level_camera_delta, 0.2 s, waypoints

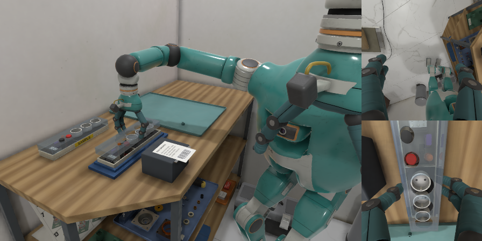R -164 388 724, 0 100 0, -89 0 46, 66, tips 0 -41 145, 12 42 147, -12 42 147. L 164 174 230, 0 100 0, -53 0 85, 126, tips 0 75 145, 12 -74 147, -12 -74 147. Base. Camera 462, 1 42 91, 100 -3 0

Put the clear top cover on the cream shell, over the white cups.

R503505499500500500485t500523495i500480497m500480497 L500500500 B500500500
